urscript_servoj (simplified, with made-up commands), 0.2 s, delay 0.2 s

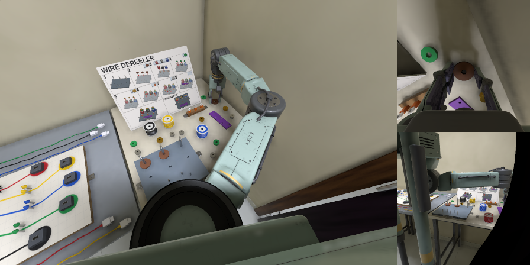R joints 50 92 -92 61 -88 90 -160, 845 -214 799, 0 0 -100, -15 -99 0, 43. Torso joints 618. Base. Head -10 54. Camera 228 -12 1338, 58 -10 -81, -17 -99 0
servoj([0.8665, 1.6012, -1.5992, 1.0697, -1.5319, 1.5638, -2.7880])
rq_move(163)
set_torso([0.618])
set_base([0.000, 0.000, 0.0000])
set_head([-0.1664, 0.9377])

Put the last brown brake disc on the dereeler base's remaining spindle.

servoj([0.8664, 1.6039, -1.5976, 1.0695, -1.5298, 1.5667, -2.7882])
rq_move(175)
set_base([0.000, 0.000, -0.0004])
